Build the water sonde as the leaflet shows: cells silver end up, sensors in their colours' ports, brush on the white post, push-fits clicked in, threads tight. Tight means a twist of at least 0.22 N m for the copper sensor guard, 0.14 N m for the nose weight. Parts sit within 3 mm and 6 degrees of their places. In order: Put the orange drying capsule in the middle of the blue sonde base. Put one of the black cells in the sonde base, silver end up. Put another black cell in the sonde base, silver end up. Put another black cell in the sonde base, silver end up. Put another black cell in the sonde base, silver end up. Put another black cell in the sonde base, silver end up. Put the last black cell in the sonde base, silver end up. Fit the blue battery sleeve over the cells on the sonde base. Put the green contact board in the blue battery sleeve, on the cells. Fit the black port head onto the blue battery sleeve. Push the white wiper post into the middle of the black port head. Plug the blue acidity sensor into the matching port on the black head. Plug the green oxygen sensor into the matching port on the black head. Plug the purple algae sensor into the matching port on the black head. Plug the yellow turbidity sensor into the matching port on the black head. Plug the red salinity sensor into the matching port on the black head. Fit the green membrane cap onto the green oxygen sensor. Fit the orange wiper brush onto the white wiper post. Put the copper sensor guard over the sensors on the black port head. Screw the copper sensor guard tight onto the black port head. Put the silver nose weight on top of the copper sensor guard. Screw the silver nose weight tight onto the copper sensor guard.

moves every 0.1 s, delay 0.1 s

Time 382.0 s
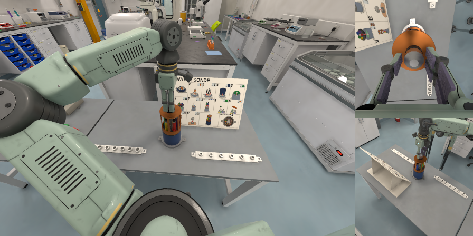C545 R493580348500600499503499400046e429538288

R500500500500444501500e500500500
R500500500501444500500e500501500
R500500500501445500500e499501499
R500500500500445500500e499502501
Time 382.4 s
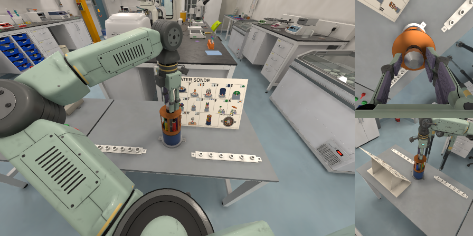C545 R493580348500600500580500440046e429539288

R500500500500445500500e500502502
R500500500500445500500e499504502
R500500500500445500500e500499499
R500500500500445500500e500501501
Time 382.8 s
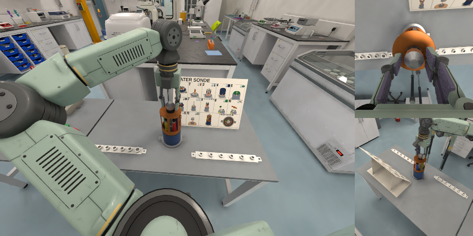C545 R493580348500600500600500505046e429539289

R500500500500444500500e500500500
R500500500500445500500e500500500
R500500500500444500500e500500500
R500500500500445500500e501498499
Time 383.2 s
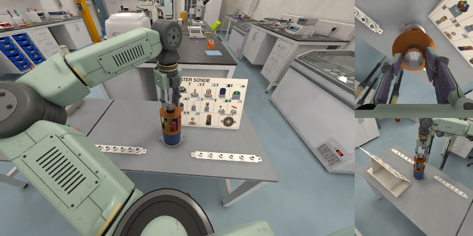C545 R493580349500600500559500581046e429539289

R500500500500446500500e500501501
R500500500500446500500e501496498
R500500500500457500500
R500500500500470500500
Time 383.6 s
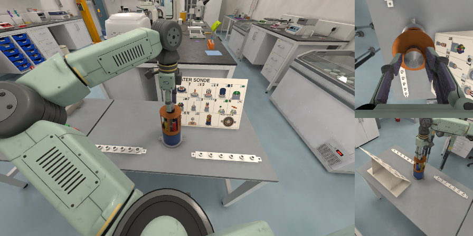C545 R493580349500600500491500600046e429537288

R500500500500485500500
hold
hold
R500499500500501500460
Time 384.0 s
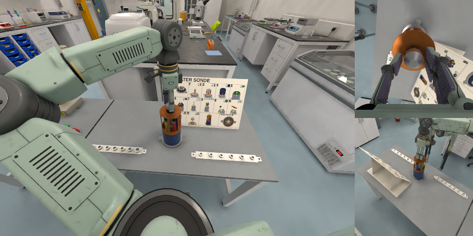C545 R493580349500600500478500598046e430535287

R500499500500501500460
R500500500500500500460
R500500500500500500460
hold
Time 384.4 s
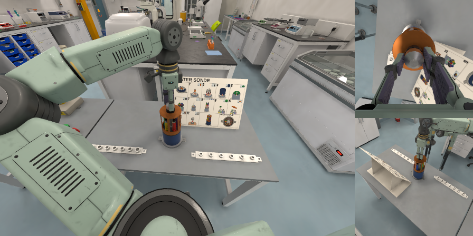C545 R493580348500600500478500598037e430535287

hold
R500500500500502500500
R500500500500511500500
R500500500500524500500
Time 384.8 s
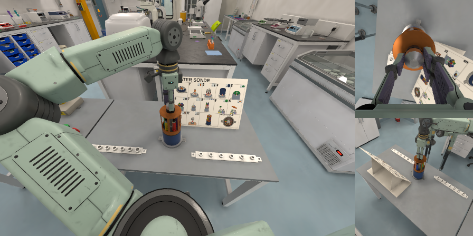C545 R493580348500600500484500599036e430536287

R500501500500539500500e495521512
R500501500500549500500
R500501500500554500500
R500501500500556500500
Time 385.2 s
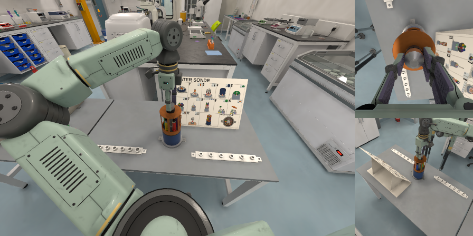C545 R493580348500600500537500593036e428544292

R500501500499556500500e499511506
R500501500499556500500e500500500
R500501500499556500500e500500500
R500501500499555500500e500501501
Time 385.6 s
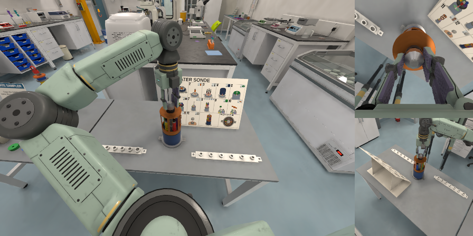C545 R493580349500600500592500539036e428547293

R500501500499556500500e500503502
R500501500500556500500e500497498
R500501500500556500500e500499499
R500501500499557500500e500498499
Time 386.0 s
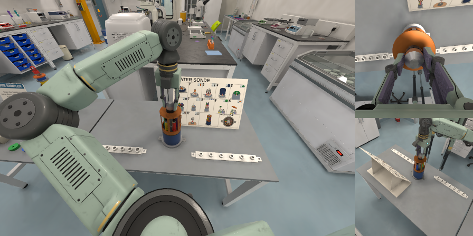C545 R493580349500600500588500453036e428547293

R500501500499556500500e500503502
R500501500500556500500e500501501
R500501500500556500500e500499499
R500501500500555500500e500500500
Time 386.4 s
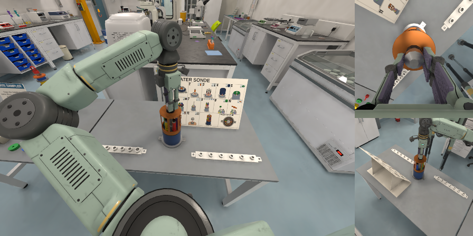C545 R493580349500600500537500407036e428547293

R500501500500555500500e500501501
R500501500499555500500e500503502
R500501500500555500500e500498499
R500501500500556500500e500502501
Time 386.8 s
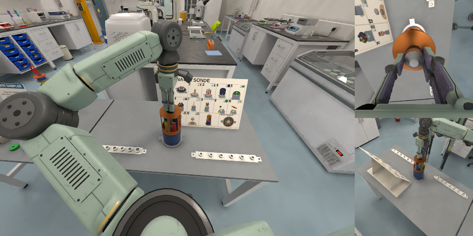C545 R493580349500600500460500408036e428547294

R500501500499555500500e500500500
R500501500499555500500e500501501
R499501500500555500500e500499499
R499501500500556500500e500497498
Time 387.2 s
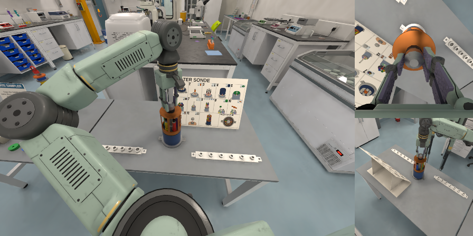C545 R493581349500600500407500464036e427548294

R500501500500555500500e500500500
R500501500500554500500
R500501500500543500500
R500501500500529500500
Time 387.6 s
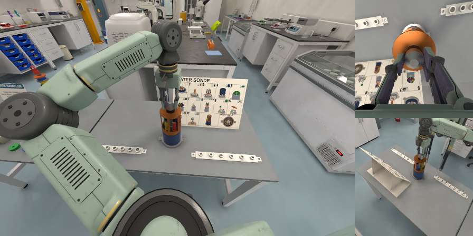C545 R493581348500600500407500537036e427550295

R500500500500515500500
hold
hold
R500500500500500500510
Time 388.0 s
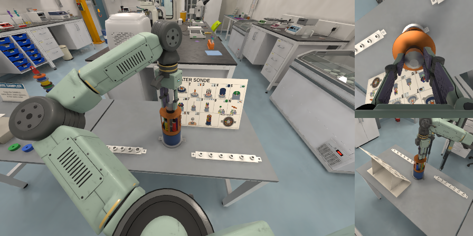C545 R493581348500600500416500554036e428552296

hold
hold
hold
R500500500500498500500
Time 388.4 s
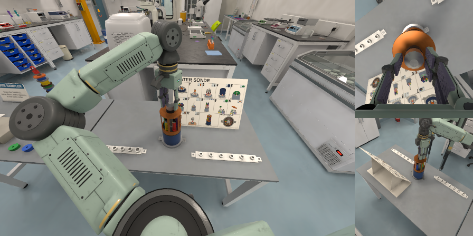C545 R493581348500600500416500554046e428552296

R500500500500488500500
R500500500500476500500
R500500500500462500500e500482489
R500500500500451500500
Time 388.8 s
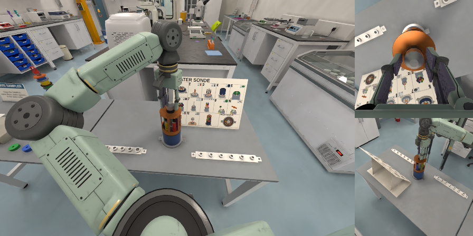C545 R493581348500600500403500526046e428548294

R500500500500446500500
R500500500500445500500
R500500500500444500500e503483490
R500499500500445500500e502490493
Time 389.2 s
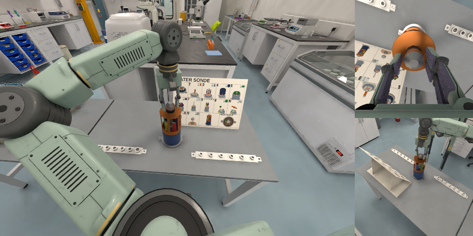C545 R493581348500600499409500459046e429539289

R500500500500445500500e500499499
R500500501501444500500e500500500
R500500500501444500500e499501500
R500500500500445500500e500501500
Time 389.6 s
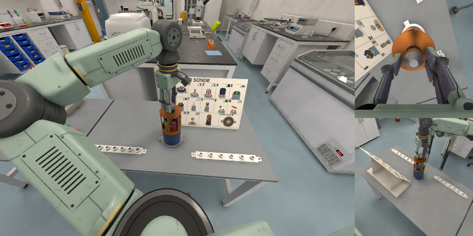C545 R493581348500600500474500403046e429539288

R500500500500445500500e500499499
R500500500500444500500e500501501
R500500500500445500500e500499500
R500500500500444500500e500501501
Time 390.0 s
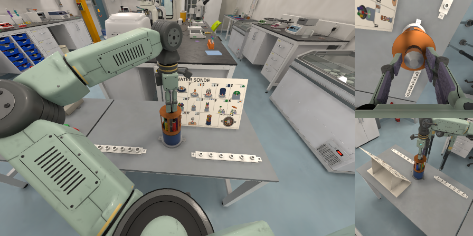C545 R493581348500600500551500414046e429539288

R500500500500445500500e499504502
R500500500500445500500e499503501
R500500500500445500500e500501501
R500500500500444500500e500501501
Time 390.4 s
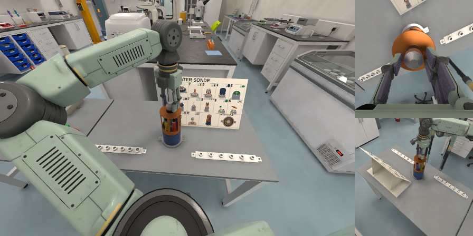C545 R493581348500600500597500476046e429539289

R500500500500445500500e501499500
R500500500500445500500e500501501
R500500500500445500500e501499500
R500500500500445500500e500500500
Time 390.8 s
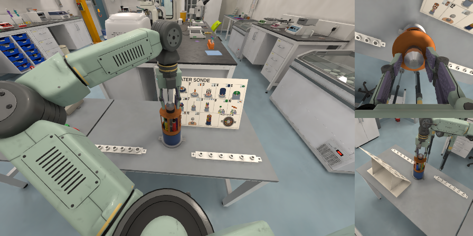C545 R493581349500600500590500543046e429540289

R500500500500444500500e502495498
R500500500500445500500e501498499
R500500499500445500500e499503502
R500500500500448500500e500499500
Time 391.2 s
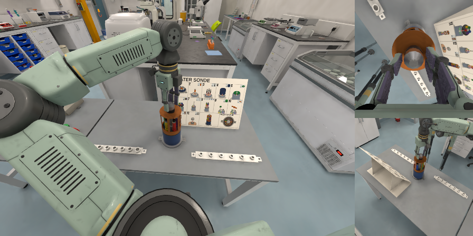C545 R493580348500600500523500597046e429539289

R500500500500459500500
R500500500500472500500
R500500500500485500500
hold
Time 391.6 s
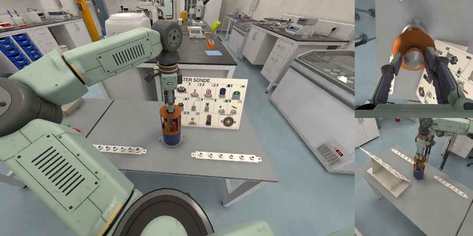C545 R493581349500600500479500598046e430536287

hold
R500500500500501500460
R500500500500501500460
R500500500500500500460
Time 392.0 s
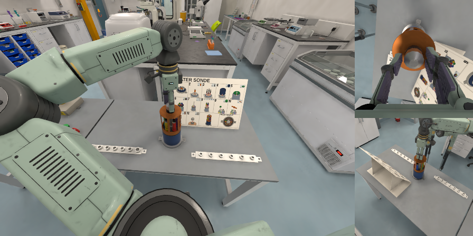C545 R493581349500600500479500598044e430536287

R500500500500500500460
hold
hold
R500500500500502500500
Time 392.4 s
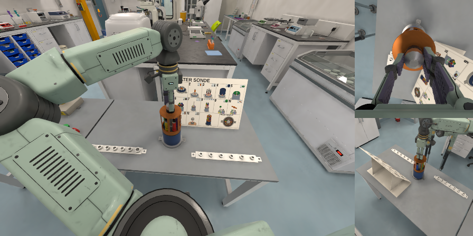C545 R494581348500600500479500598036e430536287

R500500500500511500500
R500500500500524500500
R500500500500538500500e496520512
R500500500500549500500
